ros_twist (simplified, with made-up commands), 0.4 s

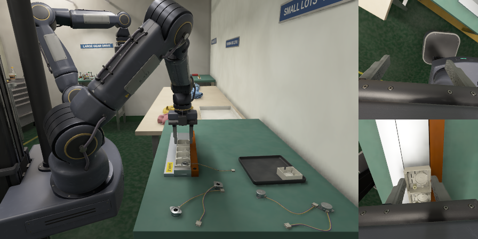R 430 -2 924, 0 0 -100, 91 -42 0, 50. L 289 339 1184, 0 0 -100, 0 -100 0, 110. Base. Camera 106 -736 1259, 37 88 -29, 92 -39 -2

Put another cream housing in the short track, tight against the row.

right_twist: {linear: {x: -0.003, y: -0.009, z: -0.008}, angular: {x: 0.00, y: 0.00, z: 0.00}}
right_gripper: {position: 0.048}
left_twist: {linear: {x: 0.000, y: 0.000, z: 0.000}, angular: {x: 0.00, y: 0.00, z: 0.00}}
left_gripper: {position: 0.110}
cmd_vel: {linear: {x: 0.000, y: 0.000}, angular: {z: 0.000}}
